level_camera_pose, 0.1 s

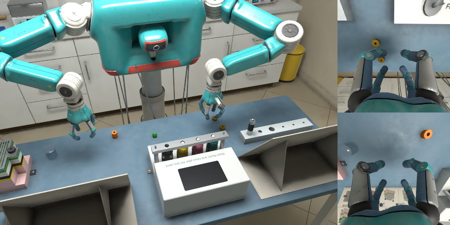R -333 706 719, 0 100 1, 86 1 -51, 54, tips 0 -34 123, 34 0 123, 0 34 123, -34 0 123. L 164 742 856, 0 100 1, -51 0 -86, 44, tips 0 29 123, 28 0 123, 0 -29 123, -29 0 123. Base. Camera 838, -1 65 76, 100 2 0
R417677430500600501586501449054t500500500i500500500m500500500r500500500 L541686464500600501449500414044t500500500i500500500m500500500r500500500 B500500500

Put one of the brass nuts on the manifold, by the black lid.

Rr501500500 L546692474501600500449500414044t500500501
